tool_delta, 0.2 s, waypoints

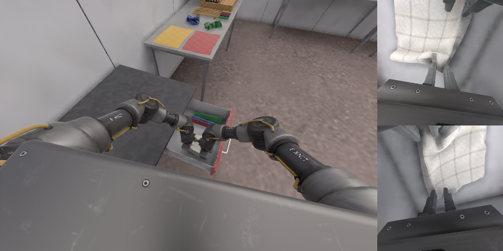R 108 847 275, 3 100 7, 37 -8 93, 18. L 0 848 320, 3 100 7, -37 8 -93, 19. Base. Head 12 60. Camera 1523, 0 87 50, 100 0 0

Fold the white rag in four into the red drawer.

R500497500502500500506 L500504500498500500512 B500500500
